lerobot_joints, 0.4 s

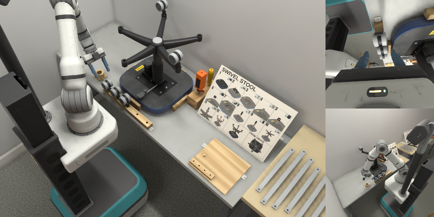R joints -53 35 120 -22 58 -16, 322 231 829, -4 -58 -81, 100 -7 0, 64. Torso joints 454. Base. Camera -239 -814 1965, 43 44 -79, 72 -70 0
{"j1.pos": -53.2, "j2.pos": 35.1, "j3.pos": 120.0, "j4.pos": -22.1, "j5.pos": 58.0, "j6.pos": -15.6, "grip.pos": 59, "t1.pos": 454.3, "forward.pos": 0.0, "left.pos": 0.0, "turn_left.pos": 0.0}

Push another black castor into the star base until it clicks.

{"j1.pos": -53.9, "j2.pos": 38.6, "j3.pos": 121.5, "j4.pos": -25.8, "j5.pos": 52.4, "j6.pos": -15.3, "grip.pos": 59, "t1.pos": 454.4, "forward.pos": 0.1, "left.pos": 0.0, "turn_left.pos": 0.0}
